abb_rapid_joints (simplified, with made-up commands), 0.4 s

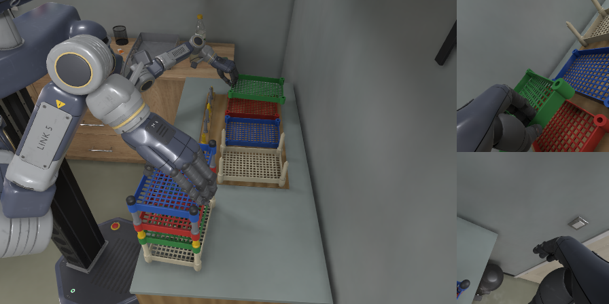R joints 29 102 -37 71 56 -113 27, 561 -208 525, 0 0 -100, 100 0 0, 96, tips 15 -12 123, 21 106 124, 4 106 125, -13 107 122, -28 104 102. L joints 88 53 -33 49 78 -71 -80, 399 692 140, 35 11 -93, -93 15 -34, 0, tips 17 -43 122, 21 -55 125, 4 -51 125, -13 -47 121, -27 -49 110. Torso joints 644. Base. Camera 733 -520 945, -19 68 -71, 95 30 4
T_ROB_R: MoveAbsJ [28.7,101.7,-36.9,71.1,56.4,-113.2,27.2], v10, fine, tool0;
T_ROB_R: g_MoveTo 96.0;
T_ROB_R: Set_thumb [14.9,-12.0,123.1];
T_ROB_R: Set_index [21.1,105.6,124.2];
T_ROB_R: Set_middle [3.9,106.3,125.3];
T_ROB_R: Set_ring [-12.5,106.7,121.6];
T_ROB_R: Set_little [-28.1,104.4,102.2];
T_ROB_L: MoveAbsJ [87.6,52.7,-32.8,48.8,78.4,-71.3,-80.4], v10, fine, tool0;
T_ROB_L: g_MoveTo 0.0;
T_ROB_L: Set_thumb [16.9,-42.6,122.4];
T_ROB_L: Set_index [21.3,-55.3,125.4];
T_ROB_L: Set_middle [4.1,-50.5,124.7];
T_ROB_L: Set_ring [-12.6,-46.9,121.3];
T_ROB_L: Set_little [-27.5,-49.0,109.5];
Set_torso [643.7];
Set_base [0.0,0.0,0.0];

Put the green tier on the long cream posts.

T_ROB_R: MoveAbsJ [28.8,101.7,-36.8,71.2,56.4,-113.2,27.2], v10, fine, tool0;
T_ROB_L: MoveAbsJ [89.1,48.6,-33.8,57.9,75.8,-71.3,-75.1], v100, fine, tool0;
T_ROB_L: Set_thumb [20.5,-85.1,92.4];
T_ROB_L: Set_index [18.1,-23.3,106.4];
T_ROB_L: Set_middle [5.3,-34.8,115.1];
T_ROB_L: Set_ring [-11.1,-41.3,118.3];
T_ROB_L: Set_little [-27.4,-49.0,109.5];
Set_base [0.0,0.1,0.0];
